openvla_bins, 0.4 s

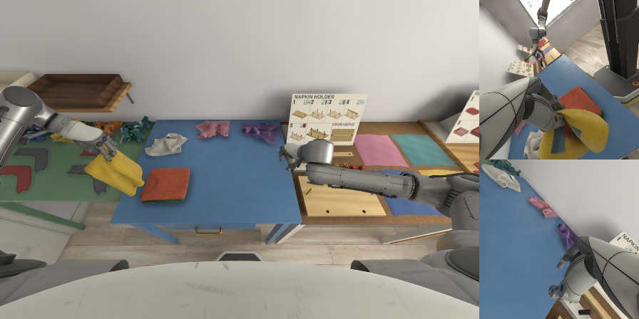R 206 19 737, 1 59 81, -34 -76 55, 24, tips 14 23 134, 16 78 135, 7 47 80, -11 43 71. L -503 -13 611, 0 59 81, -100 0 0, 0, tips 17 -41 135, 27 -55 136, 6 -55 137, -11 -52 131. Base. Head 0 54. Camera 1530, 0 -58 -81

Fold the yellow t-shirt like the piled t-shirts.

128 128 128 128 128 128 59 128 128 128 128 128 128 128 128 128 128 128 128 128 128 128 128 128 128 0 128 128 128 128 128 128 128 128 128 128 128 128 128 128 128 128 128
